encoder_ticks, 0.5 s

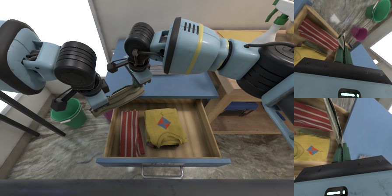R joints 121 9 -87 85 -100 82 -49, 553 47 222, 21 14 -97, 79 56 25, 3. L joints 139 39 -107 124 85 -84 30, 453 175 222, 21 14 -97, 78 57 25, 3. Torso joints 356. Base. Head 0 52. Camera 207 0 570, 62 0 -79, 0 -100 0
3421,2146,1055,3013,908,2982,1495,3,3627,2494,828,3462,3020,1090,2389,3,356,0,0,2048,2048,2639

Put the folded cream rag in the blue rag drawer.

3414,2111,1067,2951,962,2986,1268,4,3632,2465,837,3500,3088,1066,2636,6,355,0,0,2048,2048,2638
